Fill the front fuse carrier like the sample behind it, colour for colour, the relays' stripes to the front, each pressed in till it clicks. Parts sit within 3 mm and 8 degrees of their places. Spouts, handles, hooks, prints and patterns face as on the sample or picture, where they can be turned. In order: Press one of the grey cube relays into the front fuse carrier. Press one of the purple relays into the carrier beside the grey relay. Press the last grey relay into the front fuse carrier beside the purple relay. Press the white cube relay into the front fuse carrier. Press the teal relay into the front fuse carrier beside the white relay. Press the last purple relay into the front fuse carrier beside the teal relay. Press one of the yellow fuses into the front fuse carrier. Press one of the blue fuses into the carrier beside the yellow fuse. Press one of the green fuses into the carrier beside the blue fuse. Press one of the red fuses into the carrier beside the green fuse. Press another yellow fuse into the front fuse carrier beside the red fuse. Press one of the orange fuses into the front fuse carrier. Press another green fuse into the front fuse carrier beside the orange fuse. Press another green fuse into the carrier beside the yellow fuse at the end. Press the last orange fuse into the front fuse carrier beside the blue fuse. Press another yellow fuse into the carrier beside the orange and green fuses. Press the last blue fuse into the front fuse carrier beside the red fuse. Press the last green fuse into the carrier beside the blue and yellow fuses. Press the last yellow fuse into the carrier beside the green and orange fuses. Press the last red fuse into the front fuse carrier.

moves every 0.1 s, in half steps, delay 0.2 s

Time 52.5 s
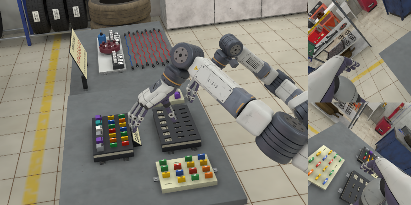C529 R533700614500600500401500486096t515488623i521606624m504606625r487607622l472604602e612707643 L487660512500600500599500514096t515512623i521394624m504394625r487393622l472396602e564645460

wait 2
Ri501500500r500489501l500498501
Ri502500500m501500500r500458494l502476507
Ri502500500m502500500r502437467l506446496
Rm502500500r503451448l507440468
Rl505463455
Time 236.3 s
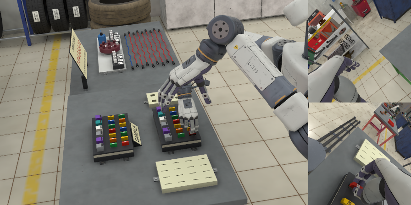C529 R520749633499600500516500401004t515536624i523556625m507555625r490542556l478542551e572678707 L510637497500600500600500503096t515512623i521394624m504394625r487393622l472396602e581638450

hold
R500504500
hold
hold
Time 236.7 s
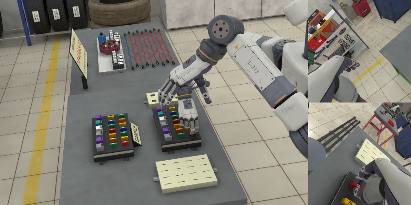C529 R520750633499600500516500401004t515536624i523556625m507555625r490542556l478542551e572678707 L510637497500600500600500503096t515512623i521394624m504394625r487393622l472396602e581638450

R501512501t502524490i498489496m498487494r500501500l501500501
R501520501t504536481i497482492m498481489
R501526504t505537480
R501528504
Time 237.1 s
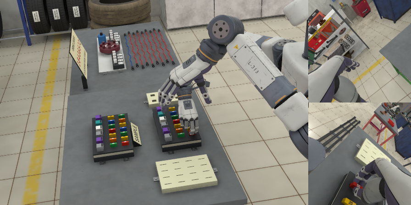C529 R520751633499600500516500401002t515537623i527554625m505554625r490543556l479542552e572678707 L510637497500600500600500503096t515512623i521394624m504394625r487393622l472396602e581638450

R501526504i492485493l500500499
hold
Rt505537479i493483491
Ri496481491m499481489
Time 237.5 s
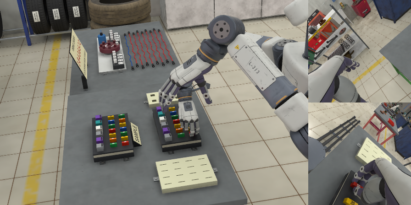C529 R520752633498600500516500401002t514538623i523555625m505555625r490543556l478542551e572679707 L511637497500600500600500503096t515512623i521394624m504394625r487393622l472396602e581638450

hold
R500516503t502520492i497490496m500490495
R504510504t498501500i493500500m499500500
R504506504t498499499i494503500m499503500
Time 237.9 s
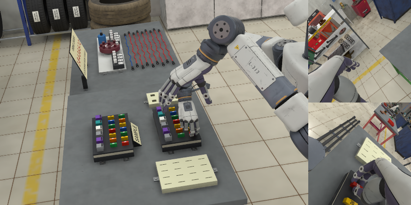C529 R520752633498600500516500401003t515536623i526555625m507555625r490543556l478542551e572679706 L510638497500600500600500503096t515512623i521394624m504394625r487393622l472396602e581639450

R501500501t499497500i498504500m500504500
R500488500t500497500i499504500m499503500
R500470500t500498500m499502500
R497450506500502500500m499503500r500499502l500499502
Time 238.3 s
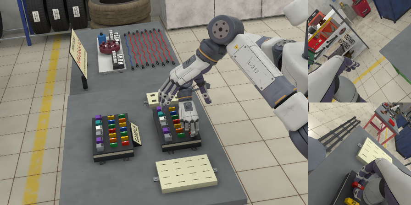C529 R520751633499600500516500401011t514533623i522560625m506559625r490543556l478542551e572679707 L510637498500600500600500503096t515512623i521394624m504394625r487393622l472396602e581639450

R496434516500506500500t501499500i501501500m501502500r500497504l500499503
R490426538500512500500t501499501i501501500m501502500r500498506l501498506e528470517
R481424566500520500500i501501500r500499504l500499504e545470523
R476424592500528500500t501489501i501512500m500511500l500500503e558474527
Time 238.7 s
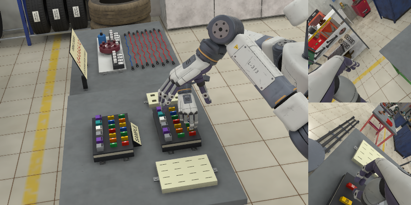C529 R519738638499600500511500401014t514532624i523561625m506562625r490540561l479540555e576675709 L510638497500600500600500503096t515512623i521394624m504394625r487393622l472396602e581639450

R471424607500534500500r500500502l500500502
R468432616499538499500
R468444616500538497500r500500502
R467462617501538499500r500500502l500500501
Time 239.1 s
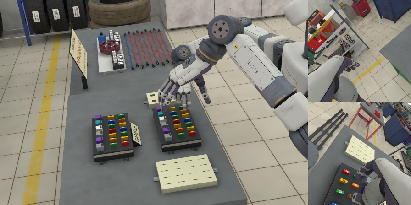C529 R514725656499600500491500400035t515522624i524572625m506572625r490540564l478540558e587671714 L510637498500600500600500503096t515512623i521394624m504394625r487393622l472396602e581638450

R467480617501538499500
R467496617500538500500
R470500617500538500500l501499501
R468500613501536501500
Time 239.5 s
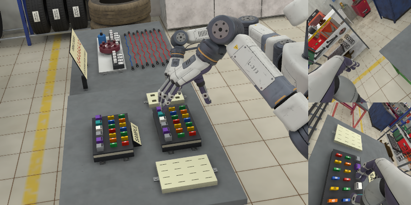C529 R508720679500600500465500406036t515521624i524573625m506572625r490540565l478540559e593670715 L510637497500600500600500503096t515512623i521394624m504394625r487393622l472396602e581638450

R471500607501534499500
R476502586501528499500
R483502562500520500500
R490500535501512501500
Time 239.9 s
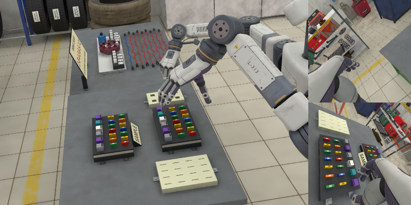C529 R502720700501600499444500417036t515521624i524573625m506572625r490540566l479539560e593671715 L510637498500600500600500503096t515512623i521394624m504394625r487393622l472396602e581638450

R496500516
hold
hold
hold
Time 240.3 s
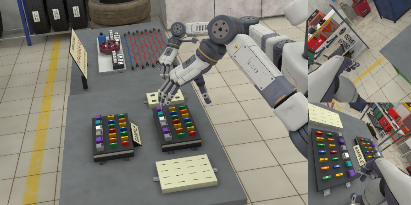C529 R501720705500600500440500420036t515521624i524573625m506572625r490540566l479539560e593671715 L510637498500600500600500503096t515512623i521394624m504394625r487393622l472396602e581638450

hold
hold
hold
hold
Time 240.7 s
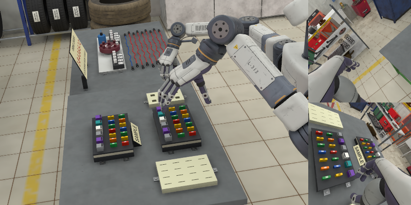C529 R501720705500600500440500420036t515521624i524573625m506572625r490540566l479539560e593671715 L510637498500600500600500503096t515512623i521394624m504394625r487393622l472396602e581638450

hold
hold
hold
hold
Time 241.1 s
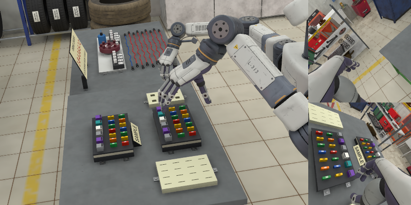C529 R501720705500600500440500420036t515521624i524573625m506572625r490540566l479539560e593671715 L510637498500600500600500503096t515512623i521394624m504394625r487393622l472396602e581638450

done
